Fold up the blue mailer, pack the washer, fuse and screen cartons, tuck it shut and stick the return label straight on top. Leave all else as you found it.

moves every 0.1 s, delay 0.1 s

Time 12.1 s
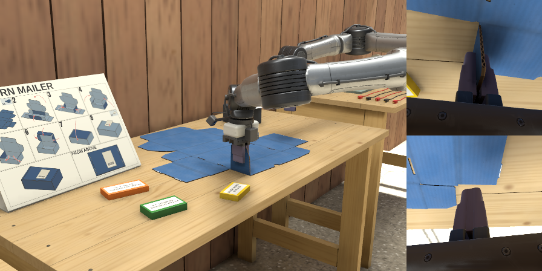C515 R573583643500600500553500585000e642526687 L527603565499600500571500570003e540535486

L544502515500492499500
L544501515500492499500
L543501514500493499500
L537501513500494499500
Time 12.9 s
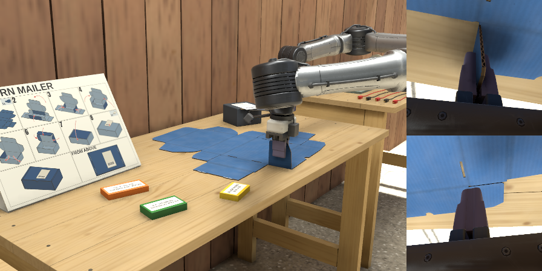C515 R573583643500600500553500585000e642526687 L556603576499600500556500583003e538538498

hold
hold
hold
R493501498 L500502500500501500532
R484503494
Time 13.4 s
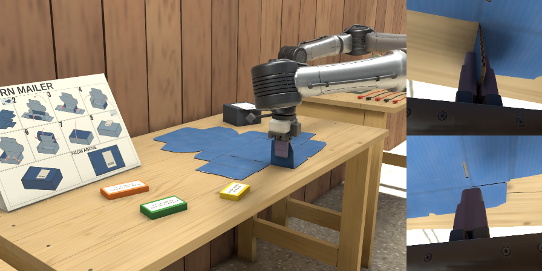C515 R573583643500600500553500585000e642526687 L557603576500600500555500584003e538538499

R471504488500501500500
R461506484e466504475 L499501500
R458509482500501501500e464505471 L499496500
R461513484500501501500e469507472 L498491499
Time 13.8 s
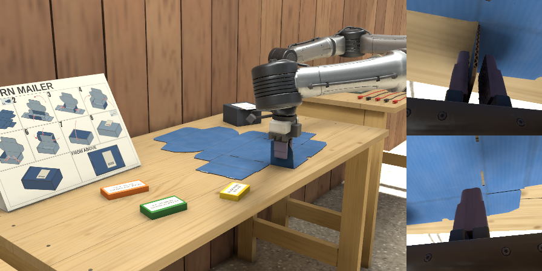C515 R563585639501600500554500584000e632528680 L557603576500600500556500583020e538538499

R471522488 L500484500
R482529492 L500476500
R492537497 L501471500e499482498
R497541500 L499471500500500500466
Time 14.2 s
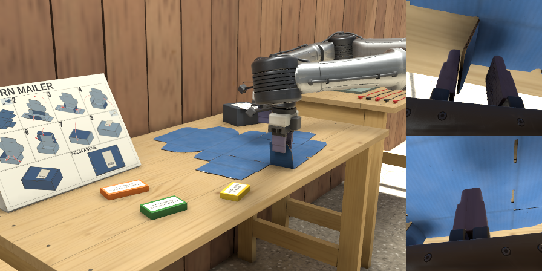C515 R550593633500600500555500584000e622533669 L557597576500600500556500583035e538535498

R500537500 L491481502
R500529500 L480493504
R500520500 L465500506
R500515500 L452501509
